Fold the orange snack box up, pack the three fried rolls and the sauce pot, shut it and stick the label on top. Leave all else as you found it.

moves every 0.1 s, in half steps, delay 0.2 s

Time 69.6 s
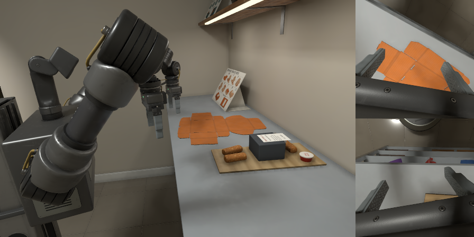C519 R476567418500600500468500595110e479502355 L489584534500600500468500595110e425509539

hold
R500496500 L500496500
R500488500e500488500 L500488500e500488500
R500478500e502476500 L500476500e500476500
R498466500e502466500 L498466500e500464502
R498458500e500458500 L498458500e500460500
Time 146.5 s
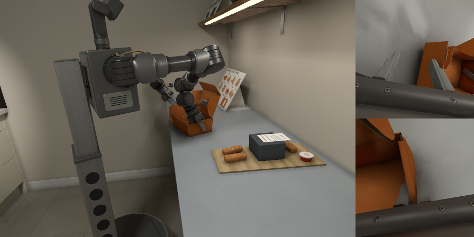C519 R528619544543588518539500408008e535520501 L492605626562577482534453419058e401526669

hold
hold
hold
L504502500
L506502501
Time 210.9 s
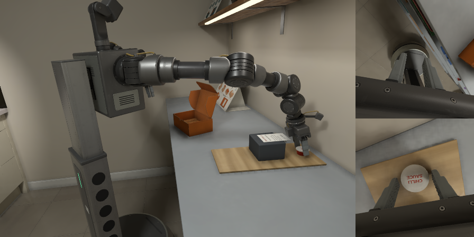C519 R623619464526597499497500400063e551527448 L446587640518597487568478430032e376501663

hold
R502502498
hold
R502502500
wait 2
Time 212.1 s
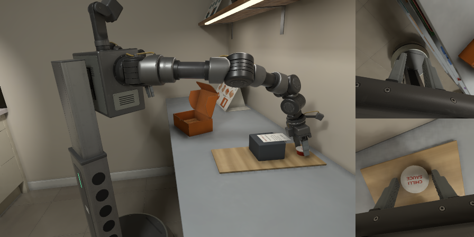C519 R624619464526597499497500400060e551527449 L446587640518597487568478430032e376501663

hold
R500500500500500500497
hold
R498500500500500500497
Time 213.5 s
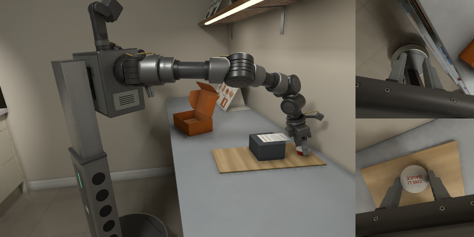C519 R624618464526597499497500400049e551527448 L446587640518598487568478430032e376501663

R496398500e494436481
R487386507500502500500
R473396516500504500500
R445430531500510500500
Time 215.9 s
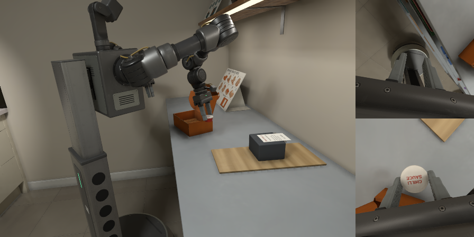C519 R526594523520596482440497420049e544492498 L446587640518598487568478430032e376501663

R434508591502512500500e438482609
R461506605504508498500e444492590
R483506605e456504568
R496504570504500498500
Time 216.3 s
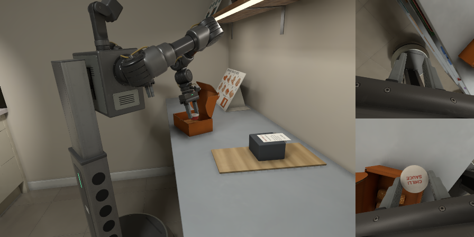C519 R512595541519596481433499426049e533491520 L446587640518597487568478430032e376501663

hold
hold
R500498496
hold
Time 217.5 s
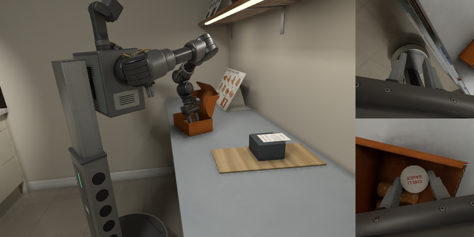C519 R516618552519597483433500426049e531510530 L446587640518598487568478430032e376501663

R500502500
hold
hold
R500500500500500500508
hold
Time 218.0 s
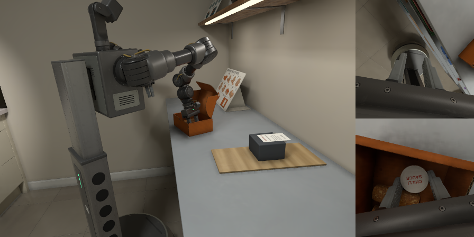C519 R516620552520597483433500425049e531511530 L446587640518597487568478430032e376501663

hold
hold
R500486500
R498466498
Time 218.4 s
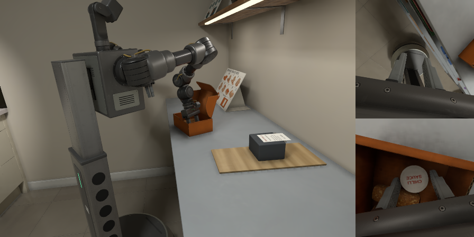C519 R516620552520597483433500425057e531511530 L446587640518597487568478430032e376501663

R494436495
R485410493
R480392494506504503500e497410470 L521504492500504500500
R482386498514512505500 L558514481500510500500
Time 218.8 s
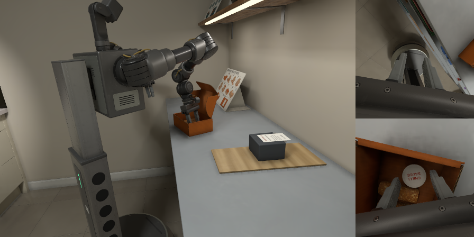C519 R515608551520597483433501425057e531502528 L446587640518597487568478430032e376501663

R491388509525522508500 L591524472498516502500
R502396518539530511500 L603526467498518502500
R508398527549538514500 L603526467498518500500
R507394531555540515500e531452376 L599524466498518500500
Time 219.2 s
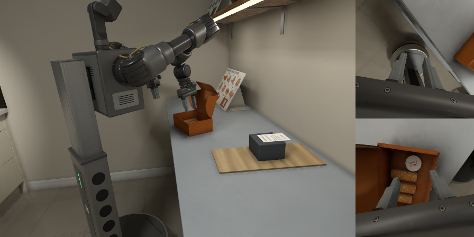C519 R512588553515599494426507433057e532488518 L458590636516597485563478425032e389502663

R511394535549536512500 L595524468498518500500
R520396544537528509500 L597524470500518500500
R537408555524518506500 L597526470500516500500e600512452
R555420565 L601526471498518500500
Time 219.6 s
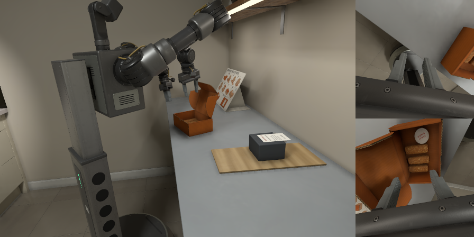C519 R515563560509595529409520463057e539476491 L482596628513597481551477417032e417506655

R571442566 L601528471498518500500
R585468562500500500500e494498522 L599526472498518500500
R595488556e498508528 L574520476500512498500
R600496555e499516534 L539508487500506498500
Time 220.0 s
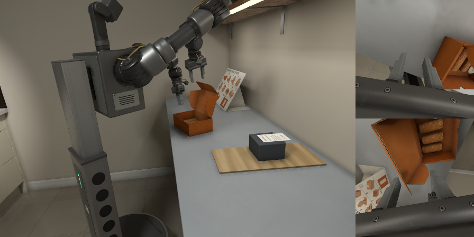C519 R529551574508594533408520467057e537474491 L502602622509597478540476412032e438510642

R579500543e499516532
R538502523
R507500507
hold
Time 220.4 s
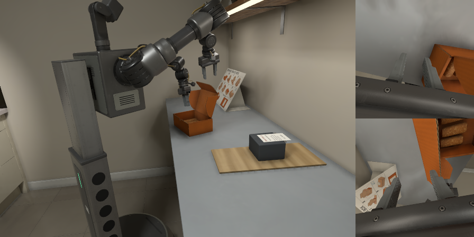C519 R545550582508594533408519467057e537476497 L508603620509597478538476411032e442511638

hold
hold
hold
R498502502 L500502504
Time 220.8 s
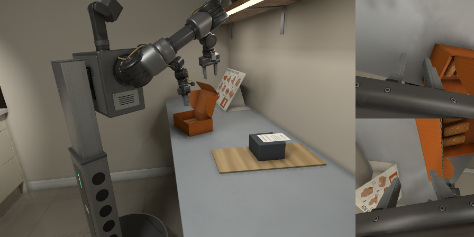C519 R545550582509594533408520467057e537476497 L508603620510597478538476411032e442511638

R498502502
hold
hold
R500526498500500500503 L500500500500500500528
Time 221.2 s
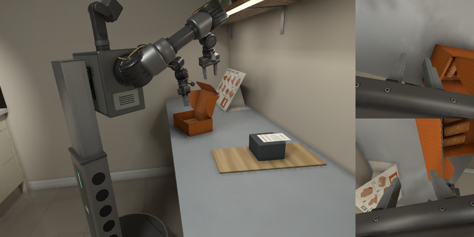C519 R544551582509594533408520467057e537476497 L507603621510597478538476411032e442512638

R495548494
R468544481
R434522470 L506504499
R415514465498500500500e497488490 L539518485
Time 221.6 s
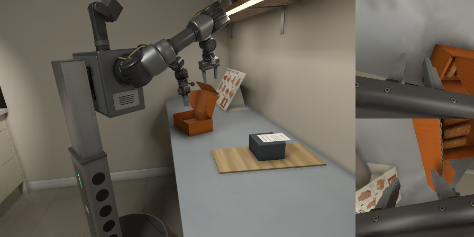C519 R542558581509594533408520467060e539480497 L508603621510597478538476411046e442512638

R411518462496500498500 L575534470
R415530465490500497500 L585542443
R421540467486500497500 L575542420
R424550469486500495500 L557534403
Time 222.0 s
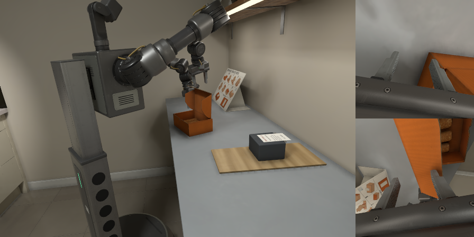C519 R524562573510595530408521467060e538478497 L519609615509597477538475411060e453518626

R424554469486500495500e475502560 L541524395
R426560472486500495500 L536516387
R436560474488500495500 L530510390
R457562482490500497500 L520506409
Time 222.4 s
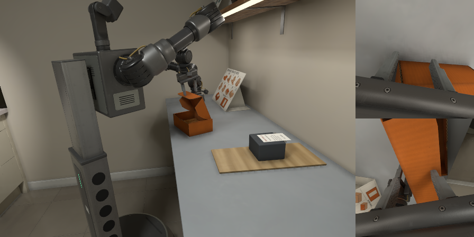C519 R509573567514597521409521465060e533479509 L529615594509597477538476411060e463524610

R479560490492500499500 L510504433
R498552500496500500500 L501502464
R508546505
R513544507
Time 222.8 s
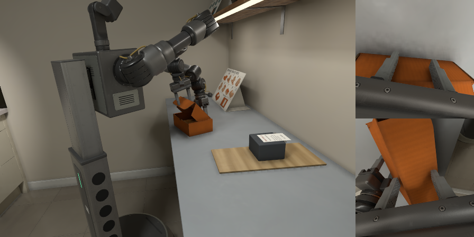C519 R503584565516597516409521464061e531485519 L532615579510597478538476411060e466526602

R515542507e507530509
R513540507500500500497
R512536505500500500509
R508530503
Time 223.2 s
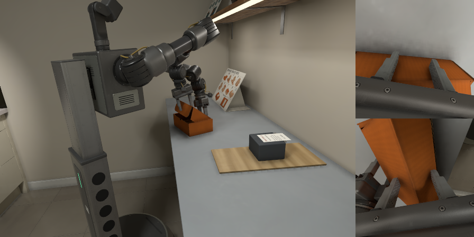C519 R505593566516597516409521464061e532492521 L532615579510597478538476411060e466526602

R504524502500500500490
R498520500500500500509
R496518498
R496512498
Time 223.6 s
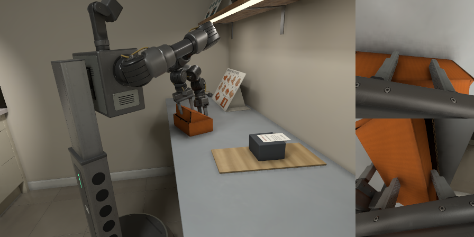C519 R506597566517597516409521464059e533496522 L532615579510597478538476411060e466526602

hold
R500502500
hold
hold
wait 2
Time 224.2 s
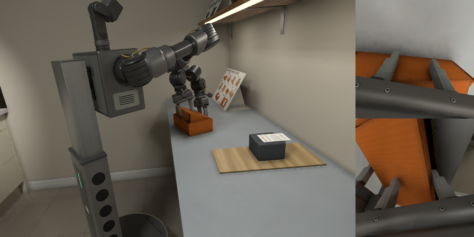C519 R505599566516597516409521464060e533497523 L532615579510597478538476411060e466526602

hold
hold
L500500498
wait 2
R498502500497500508529
R492502499497498512500
R482508494495498516500
R477514492495500514500
R481518492495500512500
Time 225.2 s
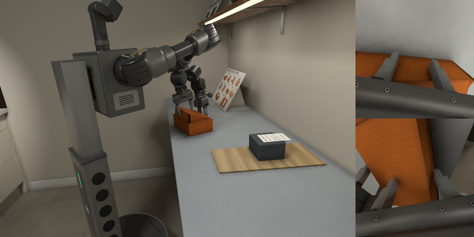C519 R503599565510599514408515463085e535498521 L532616579510597478538476411060e466526602

R486522495495498512500
R492524497
R496522498
R498518500
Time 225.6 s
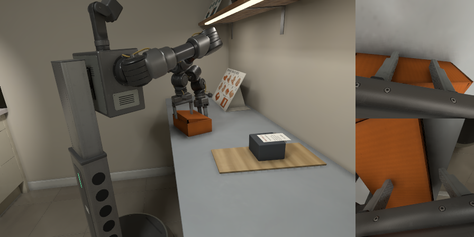C519 R501603564504599511408508462090e536501521 L532615579510597478538476411060e466526602

R498514500
hold
hold
hold
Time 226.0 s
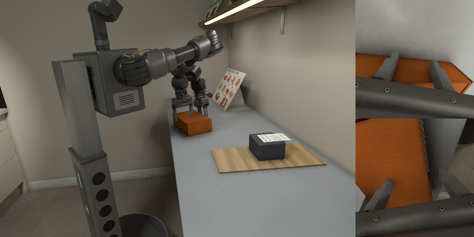C519 R500606564504599511408508462090e536505521 L532615579510597478538476411060e466526602

R513464489502490496490 L505454510
R528430472505478492500e512434451 L506412521
R554432451507460489500e532436412 L489396539502500498500
R570464430507444489500e548472384 L460416549504500496500
R583486421507434489500e556500358 L438438563506498495500
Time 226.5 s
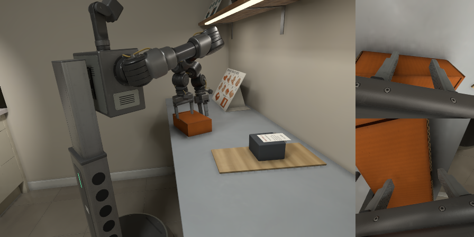C519 R505597561506599514413512452080e539495512 L533604582510597478538476411060e464516606

R587494423507432491500e549510348 L424458572507498493500
R585496421507432489500e538518339 L415468575507498493500
R583494421509432489500e524522335 L420470569507498493500e420464589
R581494419507430489500 L446480542e449476552
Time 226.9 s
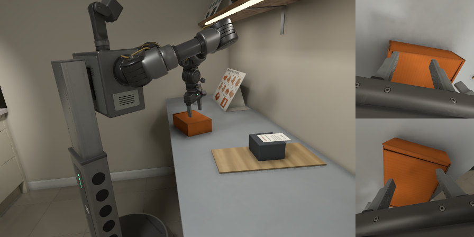C519 R519594546506598521439520423080e547496490 L522593593514597482538478410060e454508623

R583494419507430489500 L479492514e480490518
R585496419507432489500e486538358
R587496419507432489500e479544370
R583494421507432489500 L502500500500500500500
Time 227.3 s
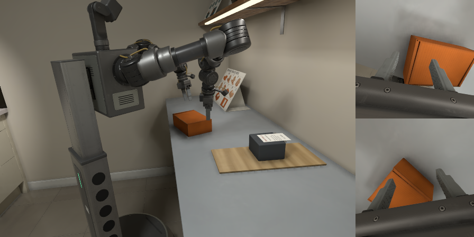C519 R538593528500596529490529405080e549503449 L510589602518597485538479410060e443503635

R581492421507432487500 L498500502
R581492421507430487500
R579496419507432489500
R583496417507432489500
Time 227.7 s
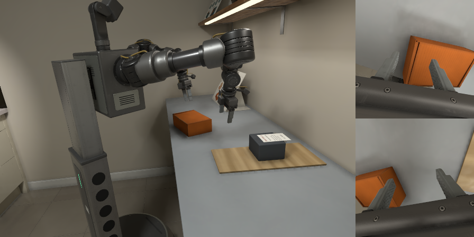C519 R556592511493594532537533413080e544509430 L511589602518597485538479410060e444503635

R585496417507430489500
R583494419507432487500e507504515
R581494421507432487500e515498533
R581496419505430488500
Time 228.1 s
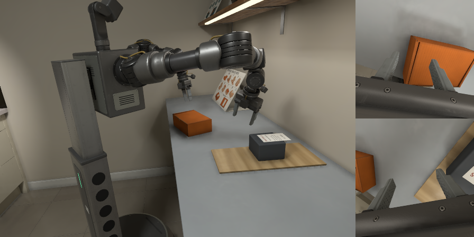C519 R573591494484593532575533443080e543510428 L511589602518597485538479410060e444503635

R581500423505434488500
R578510434505444490500
R573522446503454492500
R557520467501468492500
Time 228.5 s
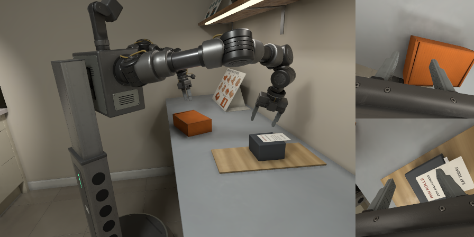C519 R590590477477593529595528485080e548508442 L511589602518597485538479410060e444503635

R531510487
R508502497498494498500
hold
R498500500
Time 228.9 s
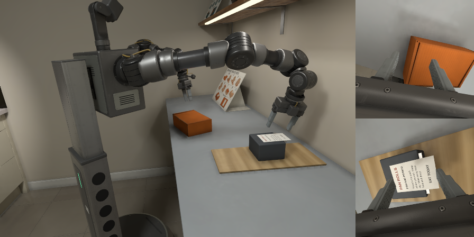C519 R599593471475593526597525503080e551511455 L511590602517597485538479410060e444503635

R500502502 L500500500500500500460
R502514498 L500500500500500500460
R504528496 L500500500500500500460
R505534494 L500500500500500500460
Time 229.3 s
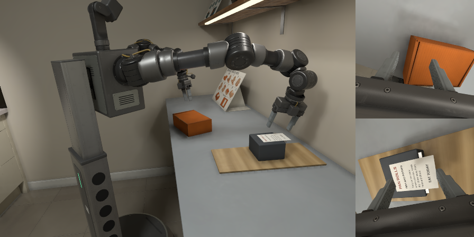C519 R599594471475594525597524504080e552512456 L511589602518597485538479410056e444503635

R503536494 L500500500500500500465
R500536496
R496532498
R490522499
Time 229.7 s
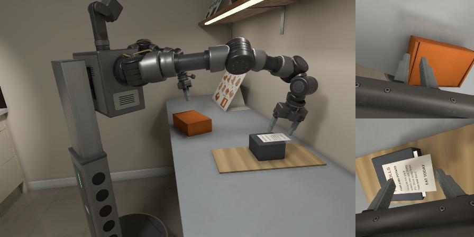C519 R600601470475594525597525504080e552518457 L511589602518597485538479410008e444503635

R486508499
R488492499
R492480499
R492472501500498500500
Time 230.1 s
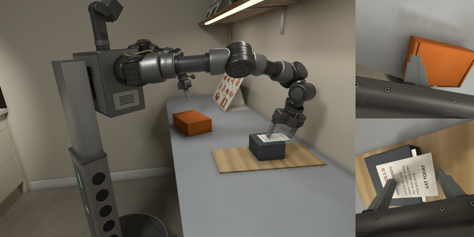C519 R598604470475594525597525504080e552518453 L511589602518597485538479410000e444503635

R488470501
R482468500
R478472498
R484482499
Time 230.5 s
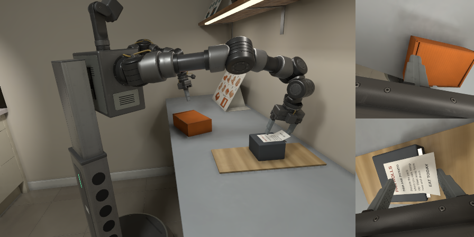C519 R596599470475594525597524504080e551513449 L511589602518597485538479410000e444503635

hold
hold
R500500502
hold
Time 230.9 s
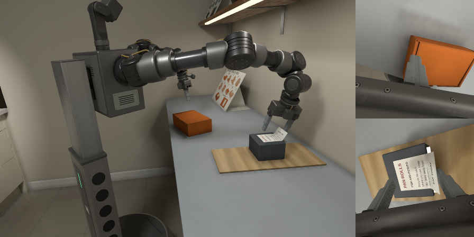C519 R594596469475594525597524504080e550511446 L511589602518597485538479410000e444503635

R502500500500500500460
R508502499500500500460
R514506501500500500460
R518506504500500500460
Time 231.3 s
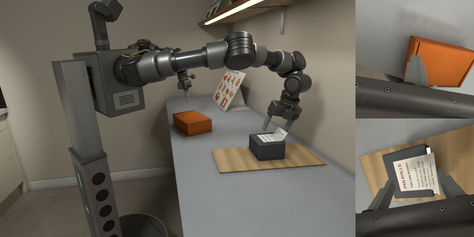C519 R594596469475594525597524504076e550511447 L511589602518597485538479410000e444503635

R516506501500500500460
R514506499500500500460e507518531
R514506499e508518529
R516506501e509520533
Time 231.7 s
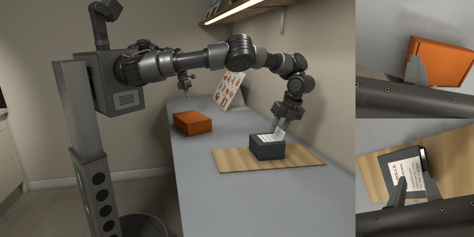C519 R597597470475594525597525504018e552514454 L511589602518597485538479410000e444503635

R508504501e504516526
Re503508512
R502494500
R496478500
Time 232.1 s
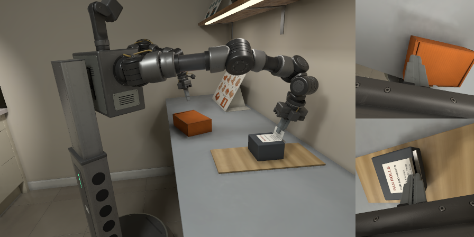C519 R600598470475594525597525504000e553517459 L510589602518597485538479410000e444503635

R488450499
R476416498
R465408513502512500500
R451422538504528500500
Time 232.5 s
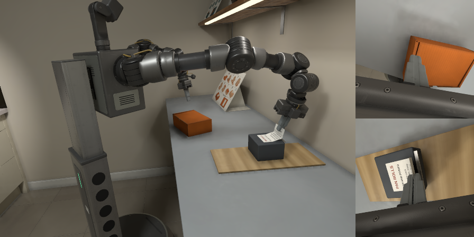C519 R599592470475594525597525504000e551509455 L511589602517597485538479410000e444503635

R443452557504544502500e455486368
R439476573506556501500e455516376
R436494585508566503500e457536392
R434498589510570501500
